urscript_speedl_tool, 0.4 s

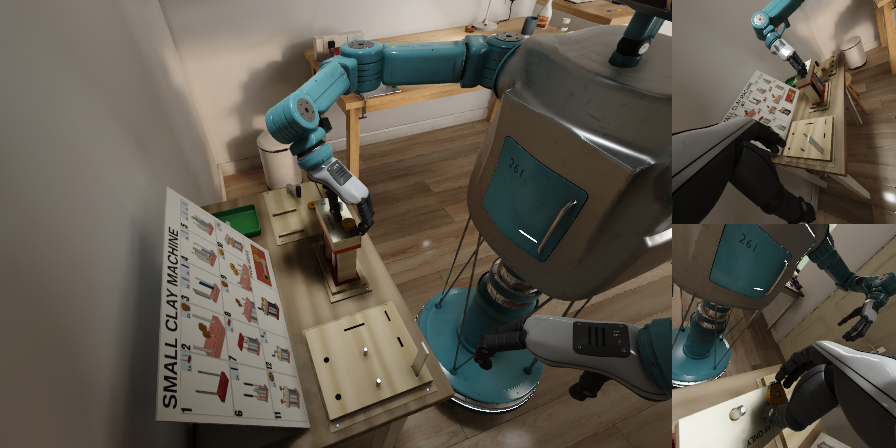R 11 470 454, 0 100 0, 80 0 -60, 35, tips 15 21 124, 24 71 125, 7 72 125. L 222 415 144, -1 100 0, 90 0 -44, 84, tips 15 3 124, 21 -96 125, 4 -96 125. Base. Camera 667, -2 72 69, 100 3 0

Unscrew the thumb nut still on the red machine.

speedl(in_tool([0.000, 0.000, -0.008, 0.00, 0.00, 0.07]), a=5) # right
rq_move(154) # right
set_thumb([0.001, 0.003, 0.002]) # right
set_index([0.000, 0.000, 0.000]) # right
set_middle([0.000, 0.000, 0.000]) # right
speedl(in_tool([0.000, 0.000, 0.000, 0.00, 0.00, 0.00]), a=5) # left
rq_move(30) # left
set_thumb([0.000, 0.000, 0.000]) # left
set_index([0.000, 0.000, 0.000]) # left
set_middle([0.000, 0.000, 0.000]) # left
set_base([0.000, 0.000, 0.000])
